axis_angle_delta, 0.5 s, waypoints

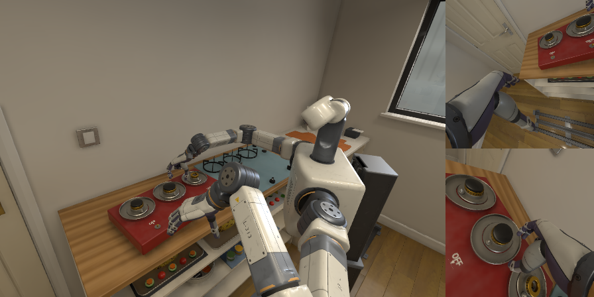R 646 -144 144, 0 0 -100, 100 3 0, 63, tips 15 8 124, 24 85 125, 6 86 125, -10 41 65, -21 40 59. L 400 300 292, 0 0 -100, -100 0 0, 96, tips 15 12 123, 21 -106 124, 4 -106 125, -13 -107 122, -28 -104 102. Base. Camera 255 729 754, 18 -89 -42, -97 -22 6

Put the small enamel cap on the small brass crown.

right position: -9.6 -17.5 -0.5; rotation: -0.02 0.03 -1.00 13.9; gripper: 6.3; thumb: 0.0 0.0 0.0; index: 0.0 0.0 0.0; ring: 0.0 0.0 0.0; little: 0.0 0.0 0.0
left position: 0.0 0.0 0.0
base: 0.0 0.0 0.0
